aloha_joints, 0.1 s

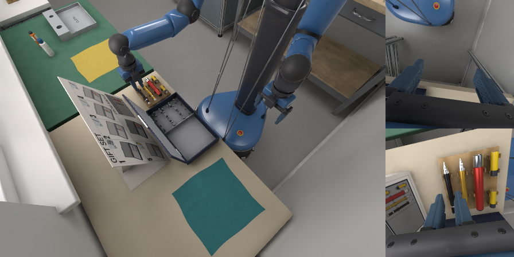R joints -2 23 75 0 -98 -88, 575 -201 83, 0 0 -100, -100 1 0, 21. L joints 21 -23 137 0 -114 -21, 265 286 141, 0 0 -100, 0 100 0, 94. Torso joints 753. Base. Camera 715 410 754, -26 -37 -89, -78 63 -3
[0.362, -0.399, 2.392, 0.000, -1.993, -0.362, 1.00, -0.032, 0.402, 1.314, -0.003, -1.717, -1.533, 0.22, 0.753, 0.000, 0.000, 0.000]

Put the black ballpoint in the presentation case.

[0.362, -0.399, 2.392, 0.000, -1.993, -0.362, 1.00, -0.030, 0.400, 1.251, -0.003, -1.652, -1.539, 0.22, 0.753, 0.000, 0.000, 0.000]
